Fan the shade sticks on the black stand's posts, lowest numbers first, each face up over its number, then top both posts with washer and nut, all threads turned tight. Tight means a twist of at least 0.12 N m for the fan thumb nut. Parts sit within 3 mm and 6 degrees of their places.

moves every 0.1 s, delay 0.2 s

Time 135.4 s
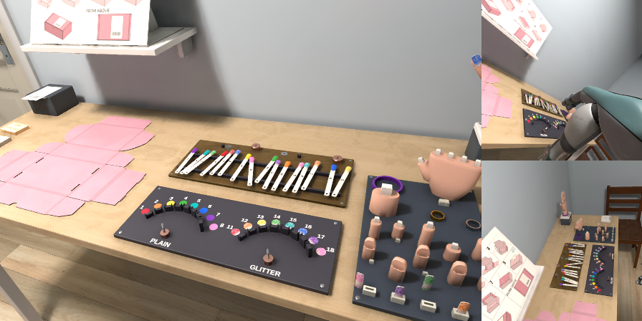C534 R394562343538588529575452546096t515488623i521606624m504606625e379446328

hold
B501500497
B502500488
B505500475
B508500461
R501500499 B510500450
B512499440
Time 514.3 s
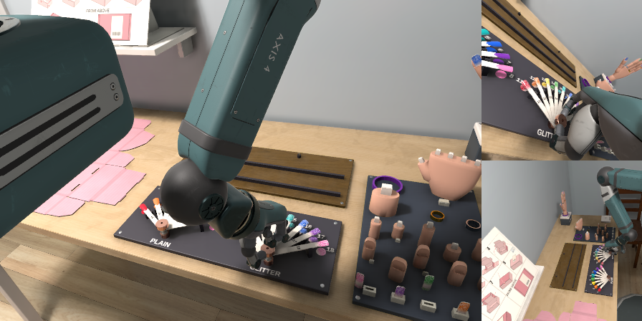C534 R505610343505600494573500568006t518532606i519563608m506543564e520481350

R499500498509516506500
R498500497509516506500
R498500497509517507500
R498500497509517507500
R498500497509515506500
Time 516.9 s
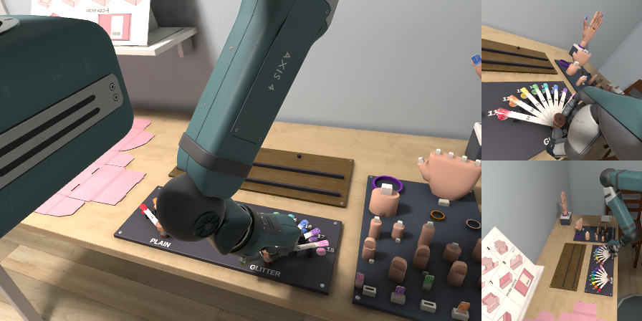C534 R505611342491597520596503529016t518525607i517568607m506543574e522484346

R498499501493486495500
R498499502488479492500
R499499502486474490500
R500499503485472489500
R500499503485471489500
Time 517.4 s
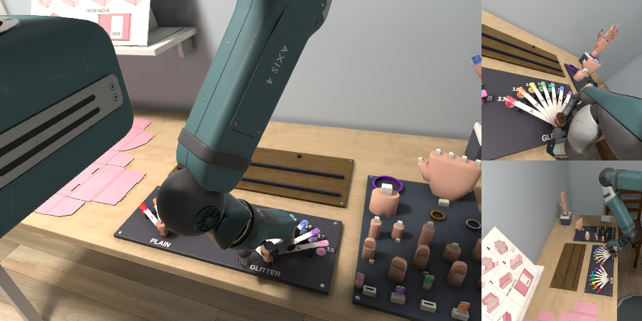C534 R505611342498600504585500553016t518525607i517568607m506543574e521483348

R500500503486474490500
R500500503489477491500
R500500502493486494500
R500500501497494498500
hold
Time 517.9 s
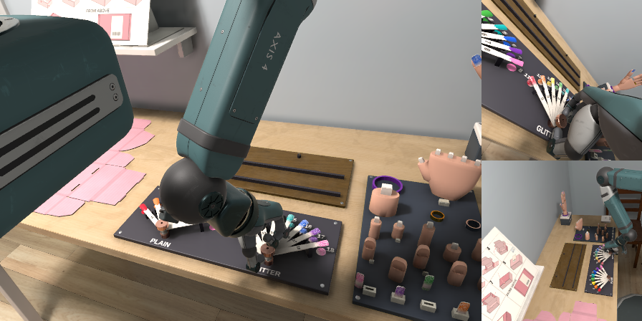C534 R505610343517597485555503583016t518525607i517569607m506543574e518480352

hold
Rt500505499i500496500
hold
Ri500496501
Rt500502500
Rt500503498i501494497m500500499
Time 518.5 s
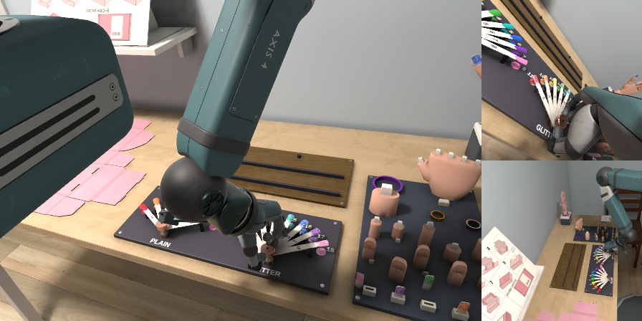C534 R505610343517597485555504584010t518529607i517565608m506543574e518480352

Rt501511495i503487493m500500497
Rt502519490i504481488
Rm500500497
Rt502520490i503480489m500500497
Rm500500497
Rm500500497
Rm500500497
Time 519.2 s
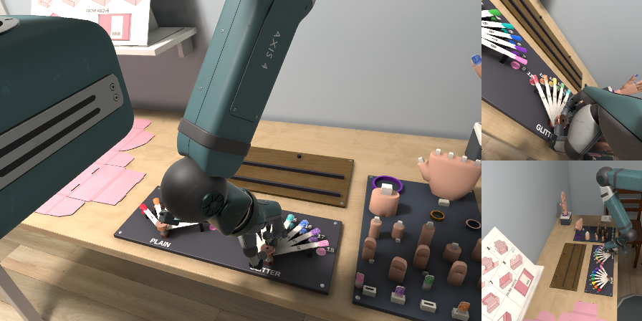C534 R505610343517597485555504584007t517531606i519563607m506543569e518480352

R500500500502503501500
R500500499505509503500t503520489m500500497
R500500498507514505500
R500500497508516506500
R499500497508516507500m500501498
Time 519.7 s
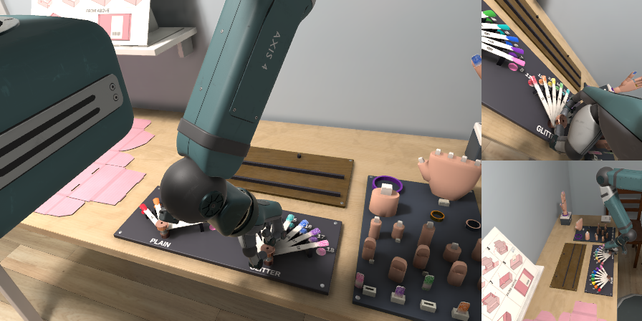C534 R505610343513598488561502579007t517532606i519563607m506543565e519481351

R499500497508516507500
R499500497509516506500
R499500497509516506500
R499500497509517507500
R499500497509516507500
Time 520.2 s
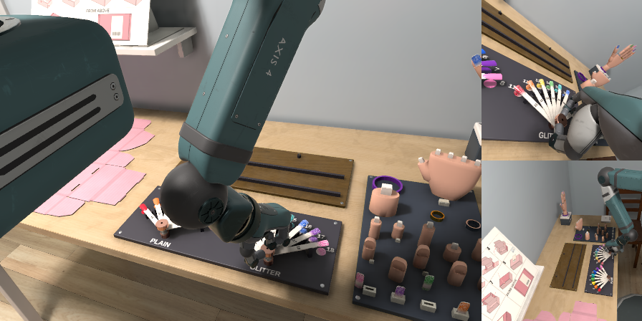C534 R505611343500600501581499558007t519532606i519563608m506544563e521482349

R499500497509516506500
R498500497509516506500
R498500498508514506500
hold
hold
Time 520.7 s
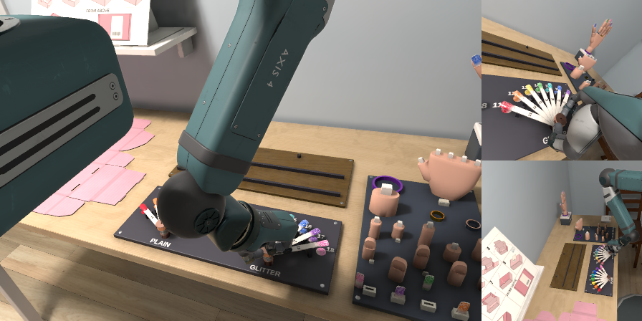C534 R505611342492598518594502533007t521532606i520563608m506544563e522485346

hold
R500500499500500500500
hold
hold
hold
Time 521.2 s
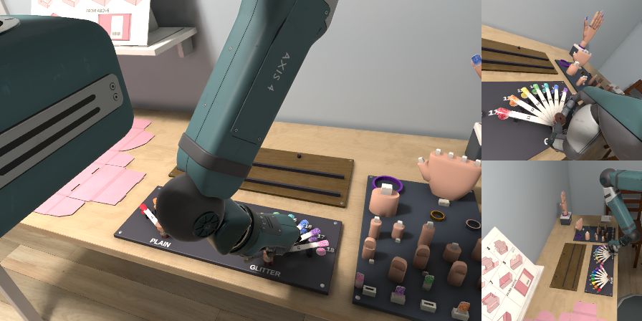C534 R505611342491598520596503529007t521532607i519562607m506544563e523485346

Rt499515492i501486493
Rt499505498i500496498
Rt500499500i501501500
Rt499496501i501503500
Rt499495501i500504500
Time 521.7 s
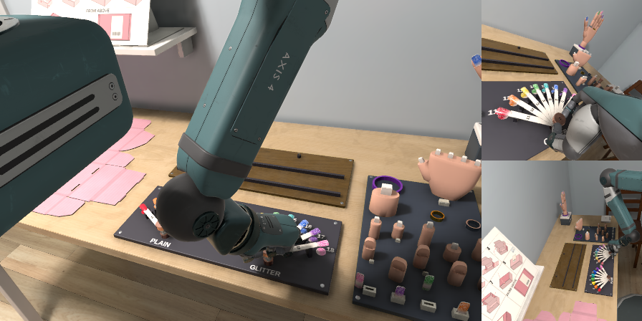C534 R505611342491598520596503529009t522530607i519564608m506544563e523485346

Ri500503500
Rt500498499
Rt498500499i499501500m500499505
Rt497500499m500498507
Ri499501500m500499509
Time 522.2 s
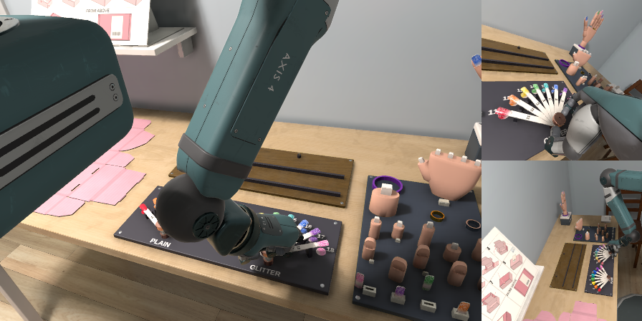C534 R505611342491597520596503529015t520526607i519567607m506544565e522485346

Ri499501500m500500506
Rt499500500m500501504
R500500500499498499500t499500500m500501502
R499499501496492497500
R499498502492485495500m500500501
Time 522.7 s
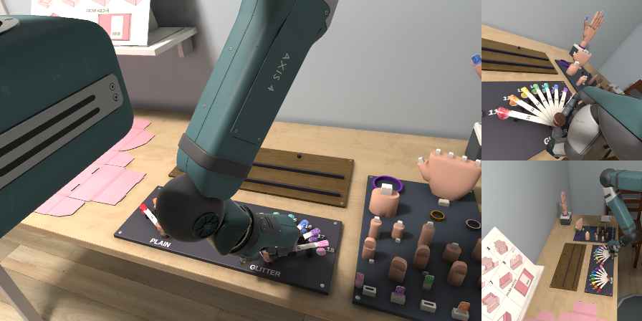C534 R505611342491598520595503530015t518526607i517568607m506543573e522485346

R499499502488478492500
R499499502485473490500
R500499503485471489500
R500499503485471489500
R500500503487474490500
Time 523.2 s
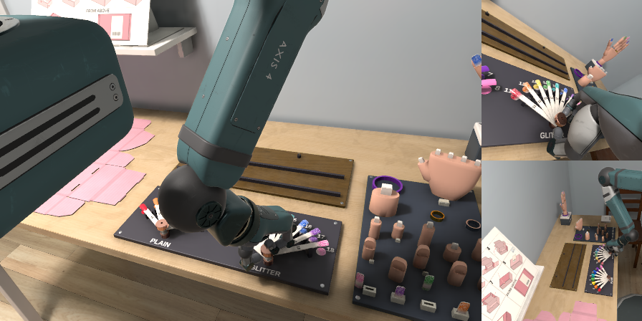C534 R505610342505600494573500568015t517526607i517568607m506543574e520481350

R500500503490480492500
R500500502495489495500
hold
hold
Rt500505500i500495500
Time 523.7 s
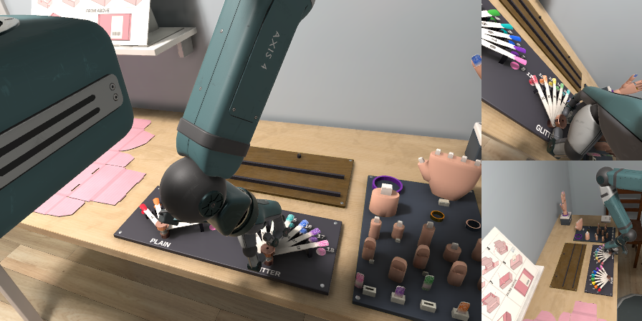C534 R505610343517597485555503584015t517526607i517568607m506543574e518481352

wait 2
Rt500501500i500501500
Rt500506497i501492497m500500499
Rt501514493i503485492m500500497
Rt502519489i504480488
Rt502518490m500500497
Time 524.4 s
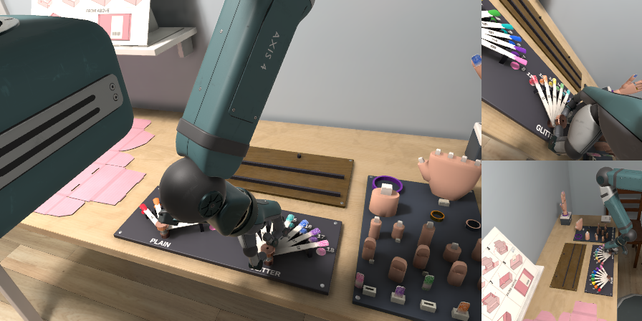C534 R505610343517597485555503583008t517531606i518564608m507543573e518481352

Rt503520490i504479488m500500497
Rm500500497
R499500500500501501500t504520489m500500497
R500500499503507503500m500500497
R500500498507513505500
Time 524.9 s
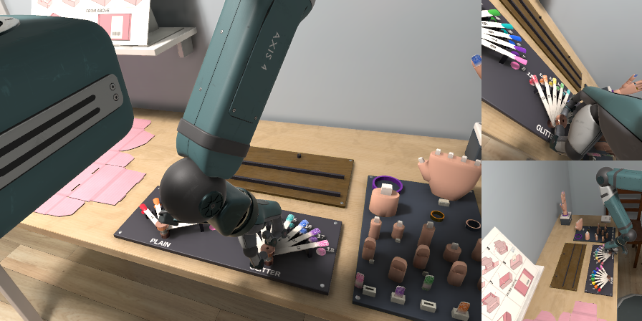C534 R505610343516597485556504583007t516531606i518563608m507544568e518480352

R500500498509516506500m500500497
R499500497509517506500
R499500497509517507500
R499500497509517507500m500501498
R499500497509516506500
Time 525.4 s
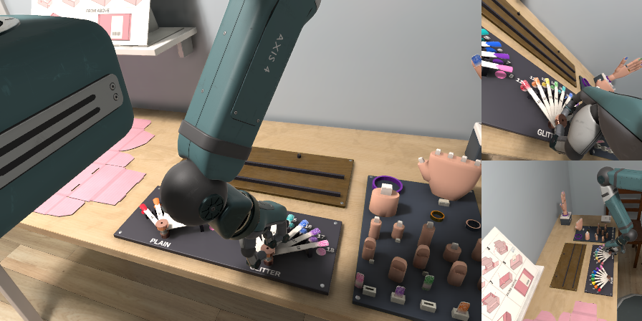C534 R505610342505600494573500568007t518532606i518563608m507544564e520481350

R499500498509516506500
R498500498509517506500
R498500497509517507500
R498500497509516507500
R498500498509515506500
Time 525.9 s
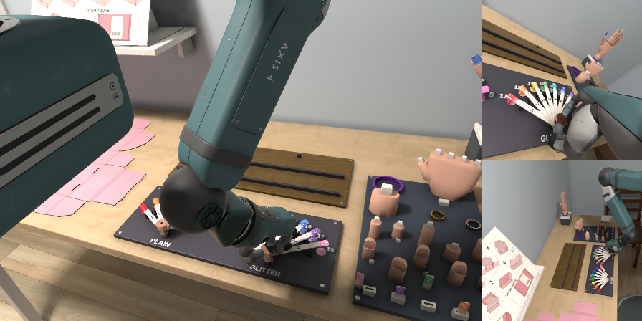C534 R505611342494599510590501544007t520532606i518563607m507545563e522483347

R498500498
hold
R498500499501501501500
hold
hold
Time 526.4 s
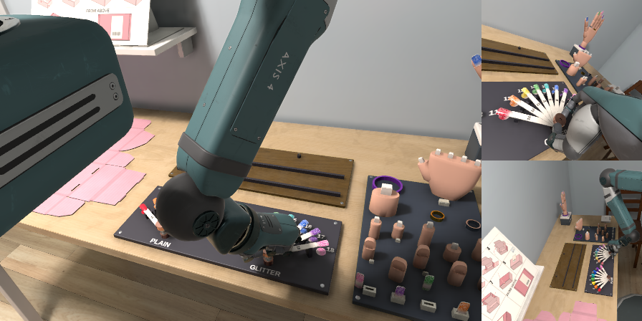C534 R505611342491598520595503530007t521531607i518562607m507545563e522485346

R500500499500500500500
hold
hold
hold
Rt497521488
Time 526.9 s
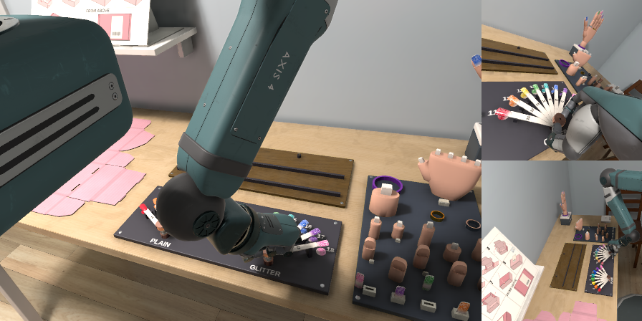C534 R505611342491598520596503529007t522531607i518561607m507545563e523484346

Rt499519489i503484491
Rt498509496i501492497
Rt500499500i500499500
Rt500497501i499502500
Rt500495500i500504500
Rt498495500i500505499m500499504
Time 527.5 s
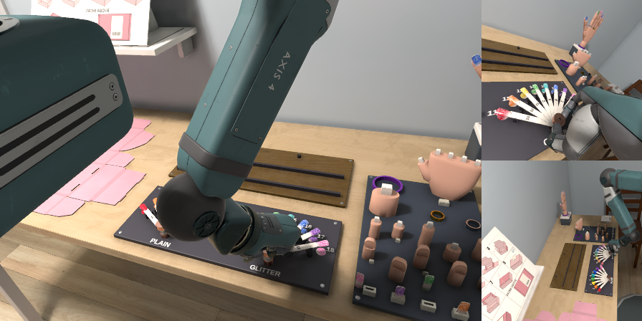C534 R505611342491597520596503529009t522529607i518562608m507545563e523484346

Rt496497499i499505500m500499506
Rt496500499i499503500m500500506
Rm500500506
Rm500500506
hold
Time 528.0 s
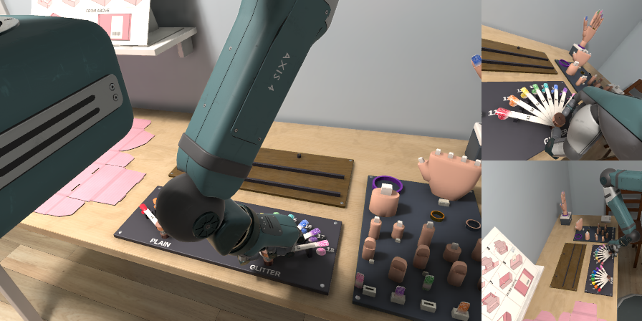C534 R505611342491597520596503529016t518525607i517568607m507544569e522485346

Rt499500500
hold
R500499501497495498500
R499499501493487495500
R498499502489480492500
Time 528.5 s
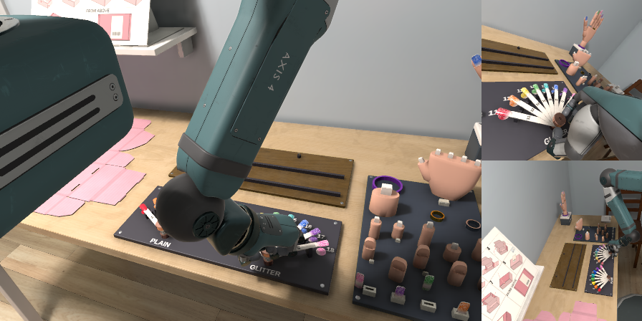C534 R505611342491598519595503531015t517526606i517568607m507544574e522484346

R499499502486474490500
R500499503485472489500
R500500503485471489500
R499500503486473490500
R499500503488477491500
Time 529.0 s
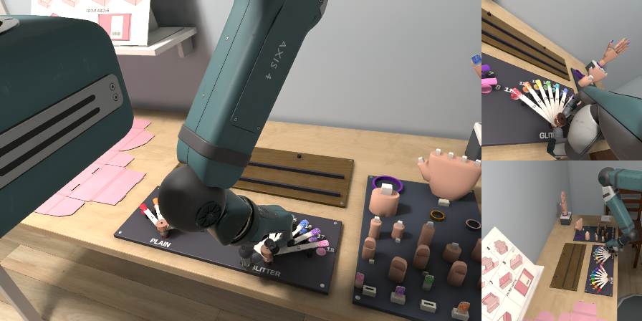C534 R505610342503600497576500565015t517526606i517568607m507544574e520481350

R500500502493485494500
R500500502497493497500
hold
R500500500
Rt500502500i500498500
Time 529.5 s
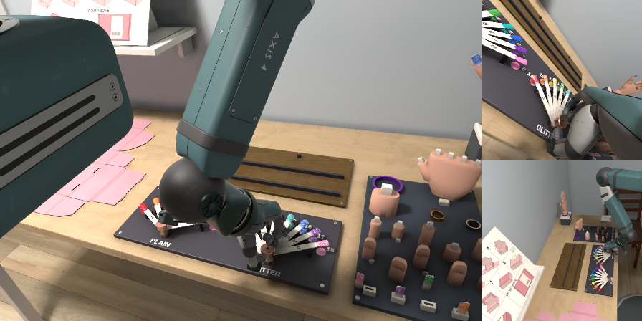C534 R505610343518597485554503584015t517526606i517568607m507544574e518481353

Rt501505500i501496501
Ri501496501
Ri500495500
Rt500499499i500499499
Rt500506497i501491496m500500498
Rt501515493i503484491m500500497
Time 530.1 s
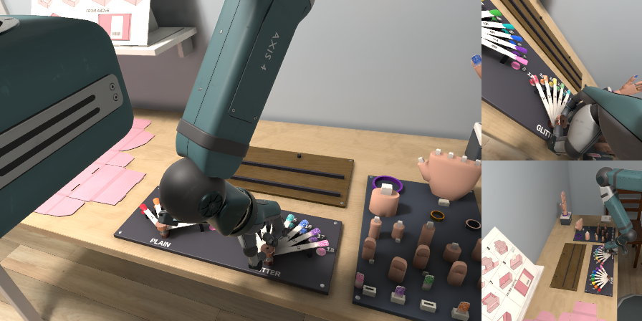C534 R505610343517597485555503584010t518529606i518564608m507544574e518481353

Rt502519491i504481489m500500497
Rm500500497
Rt502520490i504480489m500500497
Rm500500497
Ri504480488m500500497
Rm500500497
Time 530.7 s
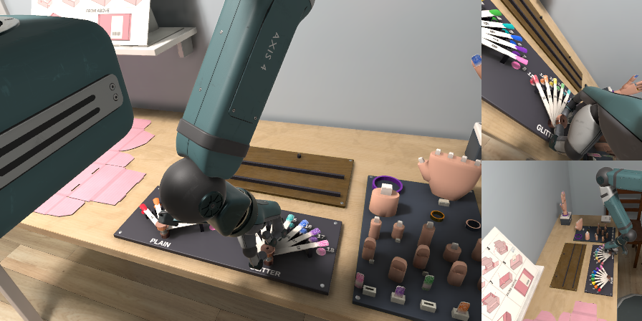C534 R505610343517597485555503584007t517531606i518563608m507544569e518481352

R500500500503505502500
R500500499506512505500m500500497
R500500498508515506500
R500500497508516506500
R500500497509517507500t503519489m500501498
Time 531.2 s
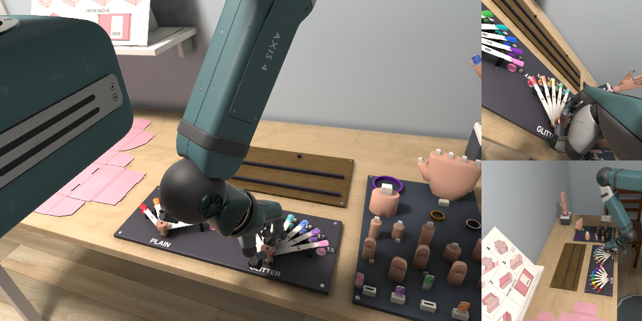C534 R505610343511599488563502578007t517532606i518563608m507544565e519481351

R499500497509517507500
R499500497509516507500
R499500498509516506500
R499499498509516506500
R499499497509516507500
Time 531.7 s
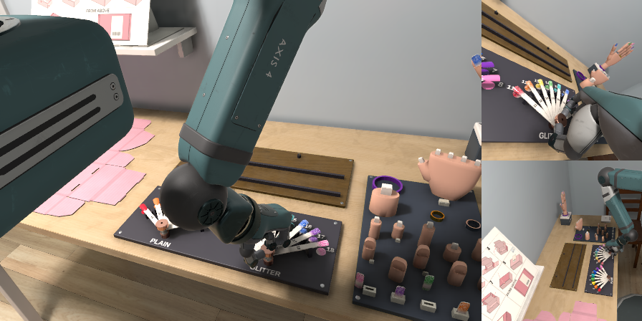C534 R505611342499600502583500556007t519532606i519563608m507545562e521482348

R498500497509517507500
R498500498509516507500
R498500498507512505500
hold
hold
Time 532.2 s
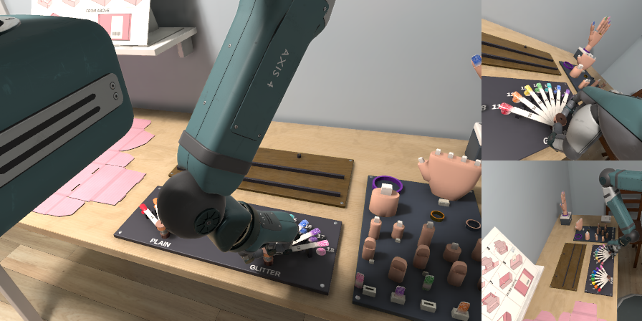C534 R505611343491598518595503532007t521531607i519562607m507545562e522484346

R500500499500500500500
hold
hold
hold
Rt498522487i503481489
